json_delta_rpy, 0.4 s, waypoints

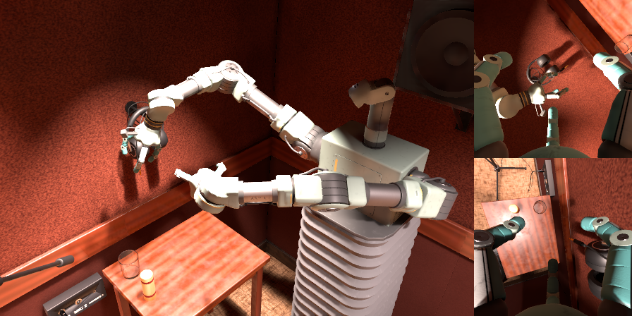R 503 -600 552, 31 -30 -90, -60 -80 7, 88, tips 0 -52 147, 45 26 147, -45 26 146. L 470 -300 603, -44 -76 -47, 23 41 -88, 122, tips 0 69 146, 60 -35 146, -60 -34 146. Camera 1081 485 1333, -58 -60 -55, -72 70 0

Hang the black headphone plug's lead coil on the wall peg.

{"right": {"position": {"x": -109.1, "y": 52.5, "z": 16.5}, "rotation": {"roll": -3.4, "pitch": -5.6, "yaw": -6.0}, "thumb": {"thumb_x": 0.0, "thumb_y": -0.3, "thumb_z": 0.0}, "index": {"index_x": 0.4, "index_y": 0.1, "index_z": 0.0}, "middle": {"middle_x": -0.4, "middle_y": 0.2, "middle_z": 0.0}}, "left": {"position": {"x": -0.7, "y": 0.1, "z": 0.0}, "thumb": {"thumb_x": 0.0, "thumb_y": 0.3, "thumb_z": 0.3}, "index": {"index_x": -0.7, "index_y": 0.2, "index_z": -0.3}, "middle": {"middle_x": -0.2, "middle_y": -0.3, "middle_z": -0.1}}}
